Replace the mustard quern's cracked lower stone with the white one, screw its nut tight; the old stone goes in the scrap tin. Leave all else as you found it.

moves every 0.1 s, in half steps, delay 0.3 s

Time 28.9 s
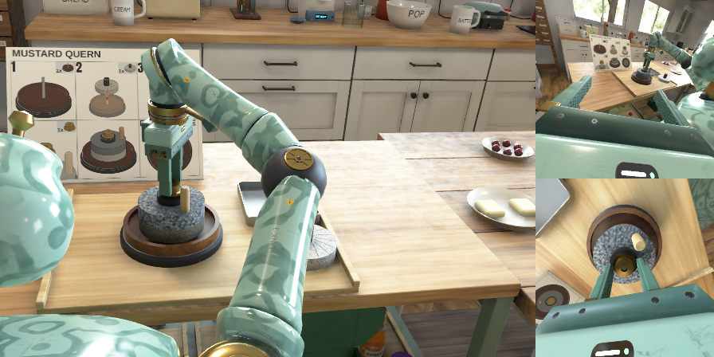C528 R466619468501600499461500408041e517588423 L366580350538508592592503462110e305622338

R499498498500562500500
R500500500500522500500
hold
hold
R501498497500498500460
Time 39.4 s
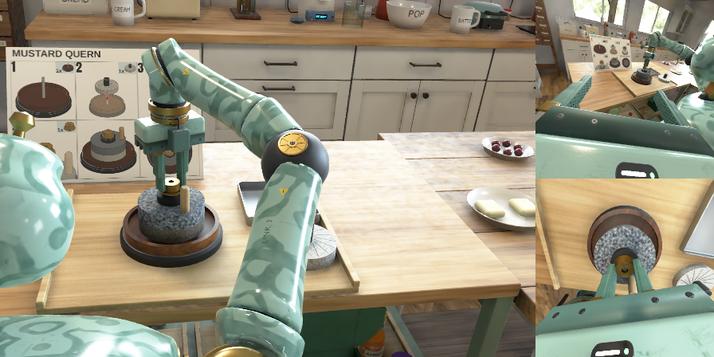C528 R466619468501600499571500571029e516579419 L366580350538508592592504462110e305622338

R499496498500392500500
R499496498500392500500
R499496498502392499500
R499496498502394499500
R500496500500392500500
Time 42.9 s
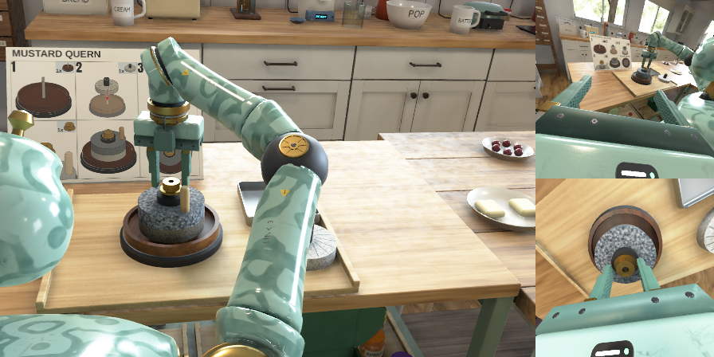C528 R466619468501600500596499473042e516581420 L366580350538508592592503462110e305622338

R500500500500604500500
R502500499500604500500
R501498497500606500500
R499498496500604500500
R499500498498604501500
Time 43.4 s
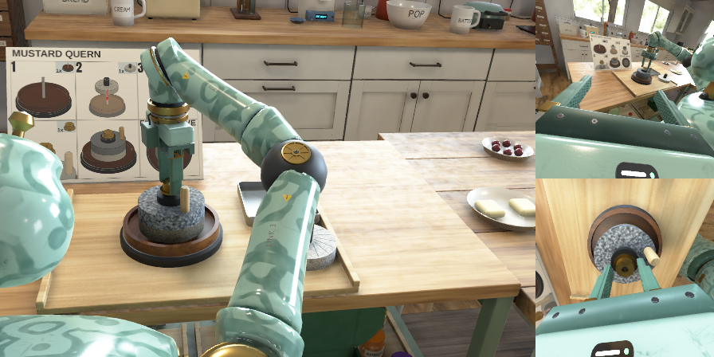C528 R466619468501600499531499405042e516585421 L366581350538508592592503462110e305622338

R500500500500604500500
R502500499500604500500
R501500497500604500500
R499498498500582500500
R499498498500540500500
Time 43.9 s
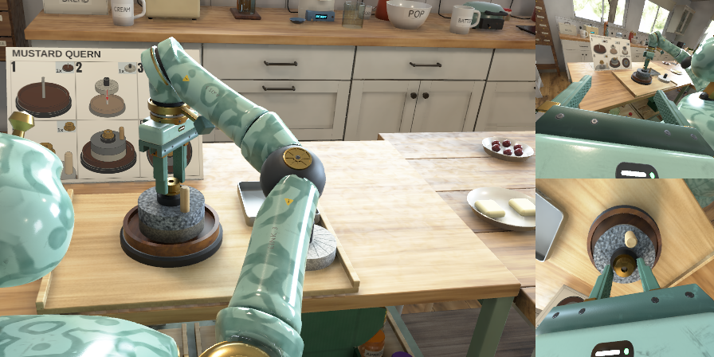C528 R466619468501600499439500421042e516588423 L366580350538508592592503462110e305622338

hold
hold
R502500499500498500460
R500500500500500500460
R499498498500500500472
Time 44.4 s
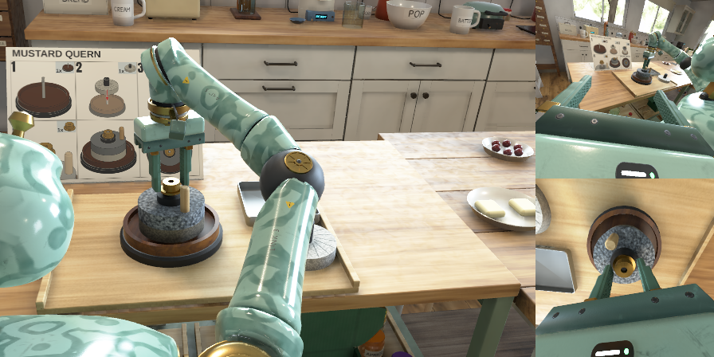C528 R466619468501600499414500449042e516589423 L366580350538508592592503462110e305622338

hold
R499498498500492500500
R499498498500454500500
R499498498500412500500
R499498498500394500500
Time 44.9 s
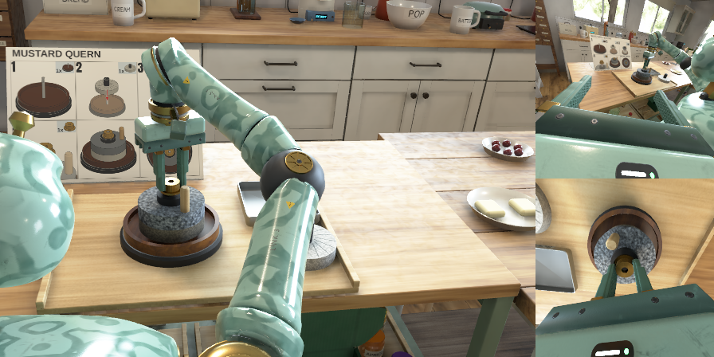C528 R466619468501600499415500447028e516589423 L366580350538508592592503462110e305622338

R499498498500390500500
R499498498500390500500
R499498498500390500500
R499498498500390500500
R499498498500390500500
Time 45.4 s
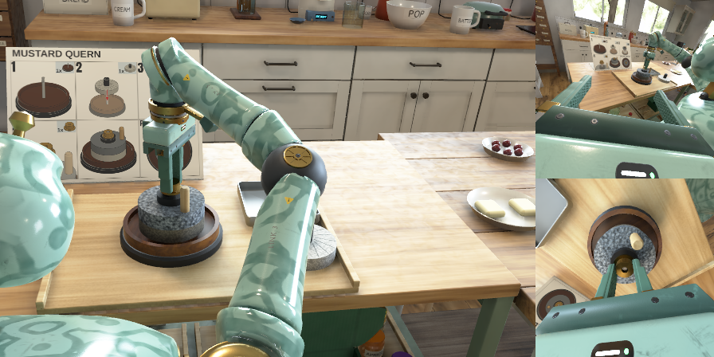C528 R466619468501600499491499400028e516585422 L366580350538508592592504462110e305622338

R499498498500390500500
R499498498500390500500
R499498498500390500500
R499498498500390500500
R499496498500390500500
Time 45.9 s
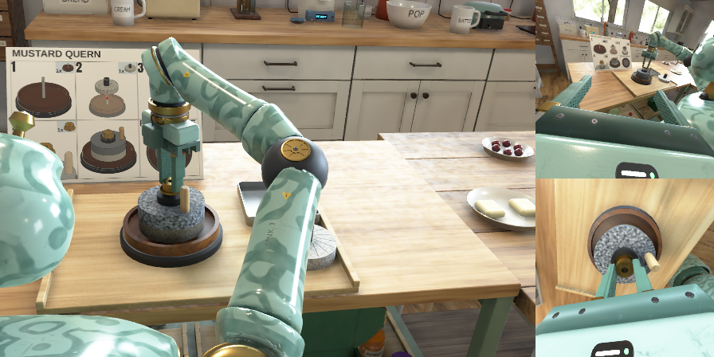C528 R466619468501600499581499441028e516582420 L366580350538508592592503462110e305622338

R499496498500390500500
R499496498500390500500
R499494498500390500500
R499494498502390499500
R499494498502390499500
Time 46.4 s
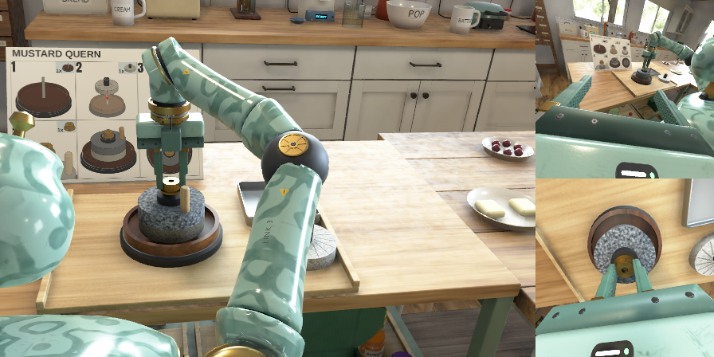C528 R466619468501600499592500539028e516580419 L366580350538508592592503462110e305622338

R499494498500390500500
R499492498502390499500
R499492498502390499500
R499494498500390500500
R500498500500390500500
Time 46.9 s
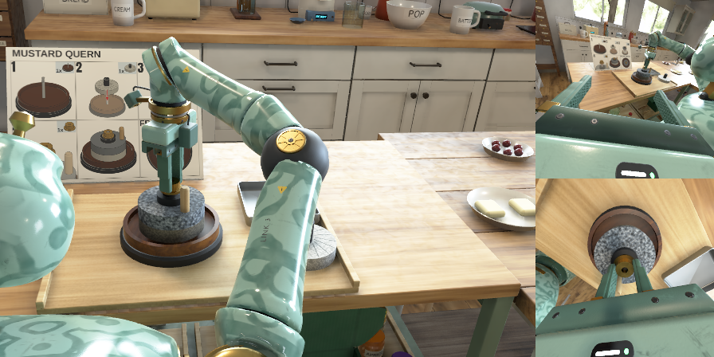C528 R466619468500600500514500599028e516578418 L366580350538508592592503462110e305622338

R500498500500398500500
R499498498500436500500
R500498500500476500500
hold
hold
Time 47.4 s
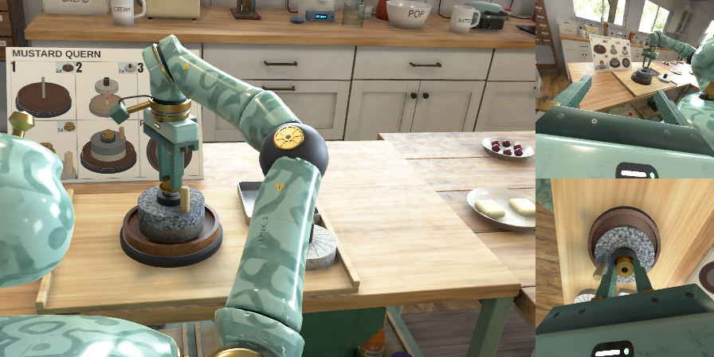C528 R466618468500600499432500573028e515576417 L366580350538508592592504462110e305622338

R499472498
R497446497
R489430493502504499500
R477428488500510500500
R457440482500522500500
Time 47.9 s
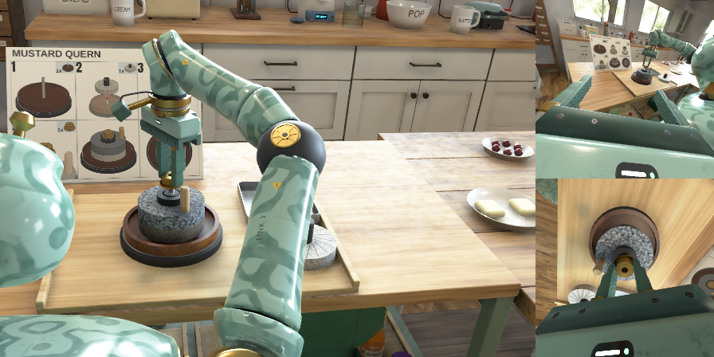C528 R466613468500600499431500572028e513574416 L366580350538508592592503462110e305622338

R435458474500532500500
R423480468500536500500
R418498467500536500500
R418518467501536502500
R423532469501538502500
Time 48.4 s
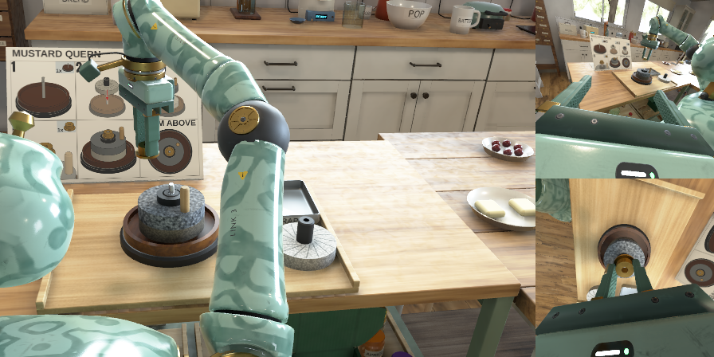C528 R452600463500600499448501586028e499568413 L366580350538508592592503462110e305622338

R435550474501538502500
R445564479501536502500
R462576485501536502500e504544532
R476582489500536500500e510548532
R487586493499536503500
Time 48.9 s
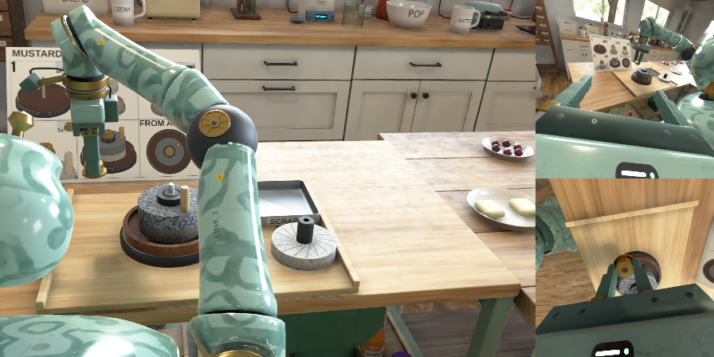C528 R433610455500600500481500598028e491572415 L366580350538508592592503462110e305622338

R495586497501536502500
R498586501500536500500
R499582498500534500500
R501564497500522500500
R502544499500510500500
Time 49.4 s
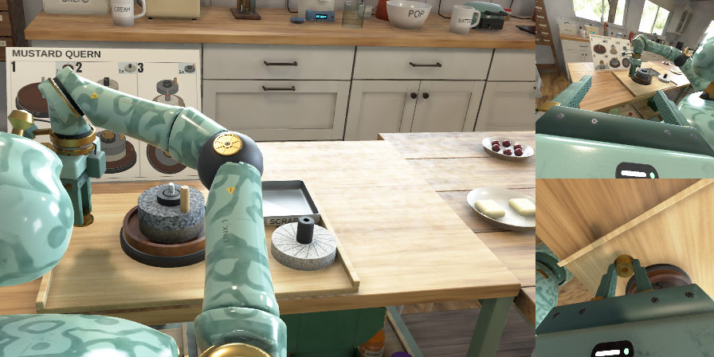C528 R429634454500600500514500599028e495586423 L366580350538508592592503462110e305622338

R502522499
hold
hold
R499500498500500500540
R499500498500500500540
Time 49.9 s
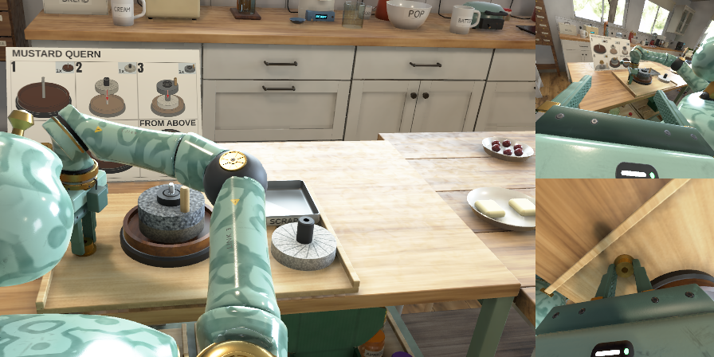C528 R430644454500600500525500597028e496592426 L366580350538508592592503462110e305622338

R499498498500500500527
R502498499
R502494499
R500472500
R499446498501502502500
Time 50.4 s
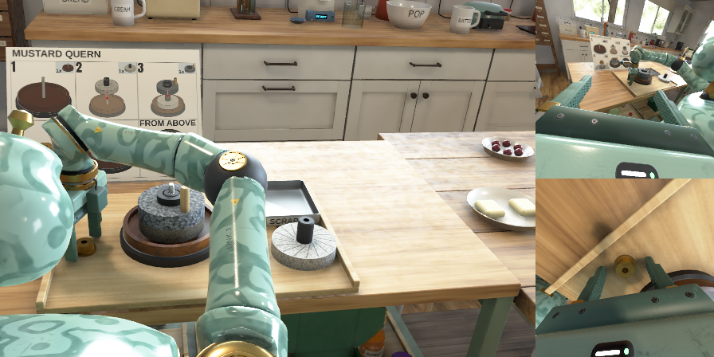C528 R429644454500600500525500597070e496592426 L366580350538508592592503462110e305622338

R500430500506512506500
R503426501511522513500
R506426505512528517500
R511428507512528517500
R518430509514528517500
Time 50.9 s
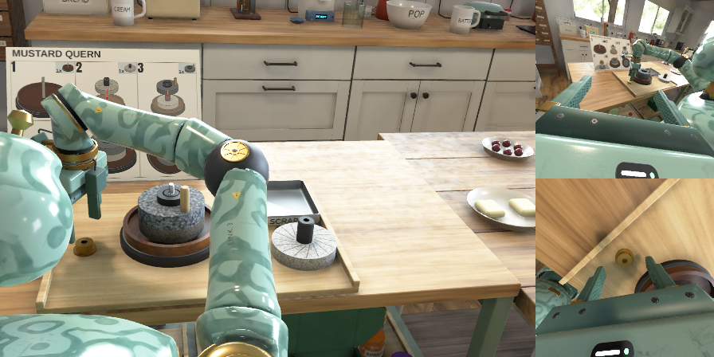C528 R429631454495600505533497594070e498585423 L366580350538508592592503462110e305622338

R526432511514530517500
R538442515511530515500
R548452521511528515500
R558466524514528517500
R564478524514528517500
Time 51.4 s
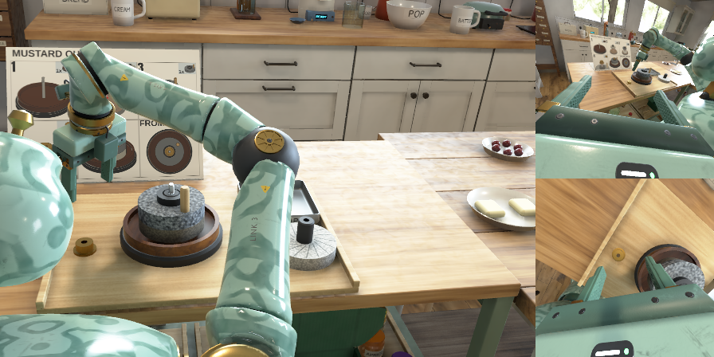C528 R435613457483597519558494581070e509579420 L366580350538508592592503462110e305622338

R568490523513528515500
R568496525513528515500
R568498525512530517500
R568498523511528515500
R558502519510522512500
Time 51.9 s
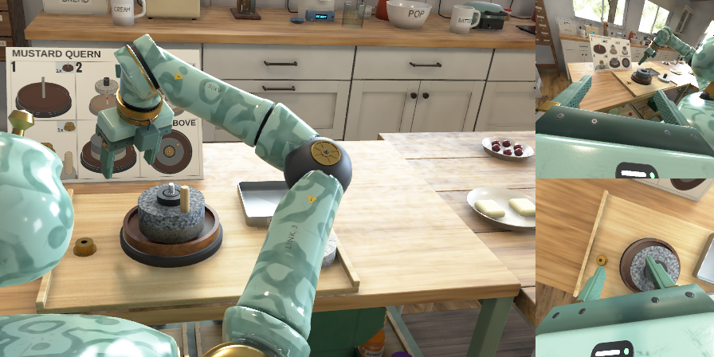C528 R452608464476590537578495562070e528582417 L366580350538508592592503462110e305622338

R543502516507514508500
R523502507503508503500
hold
hold
R500498500
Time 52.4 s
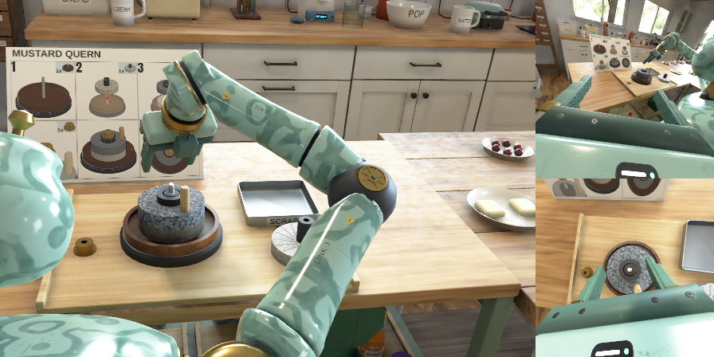C528 R465609469475584548588500547070e540588413 L366580350538508592592504462110e305622338

hold
hold
hold
R499518498500500500497
R501540497500500500497
R502556499
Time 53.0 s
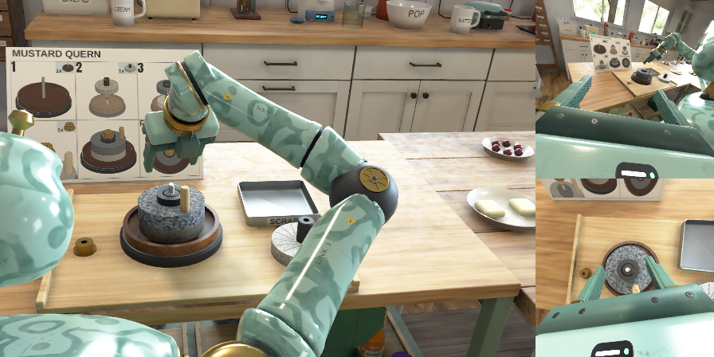C528 R465609469475584548588500547070e540587413 L366580350538508592592503462110e305622338

R502558499
R500548500
R502534499
R501518497
hold
